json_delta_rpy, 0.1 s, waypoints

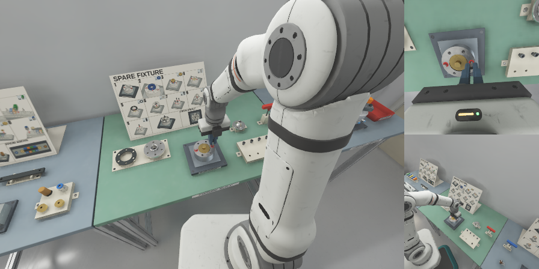R 432 105 944, -1 0 -100, 29 -96 0, 6. Camera 1 150 1489, 65 0 -76, 0 -100 0

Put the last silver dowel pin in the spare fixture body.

{"arm": {"position": {"x": 0.1, "y": -0.1, "z": -6.0}, "rotation": {"roll": -0.1, "pitch": 0.3, "yaw": -0.2}, "grip": 0.00}}
